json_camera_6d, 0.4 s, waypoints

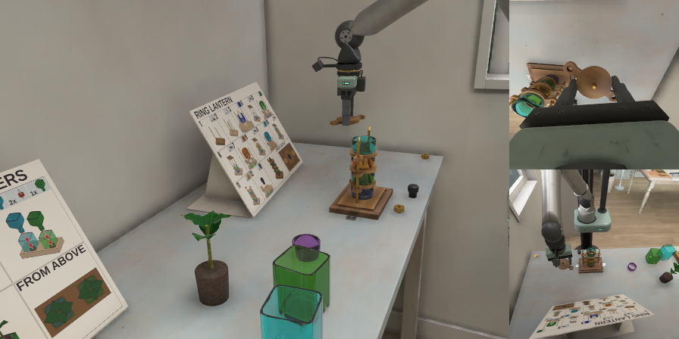R 263 -146 1244, 5 94 35, 31 -35 89, 64. Base. Camera 489, -6 -94 -34
{"arm": {"position": [0.263, -0.146, 1.244], "rotation": [-0.950, -0.062, 0.307, 0.309, -0.347, 0.886], "gripper": 0.064}, "base": [0.000, 0.000, 0.000]}

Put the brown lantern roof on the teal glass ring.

{"arm": {"position": [0.263, -0.140, 1.093], "rotation": [-0.985, 0.105, -0.135, -0.163, -0.330, 0.930], "gripper": 0.059}, "base": [0.000, 0.000, 0.000]}
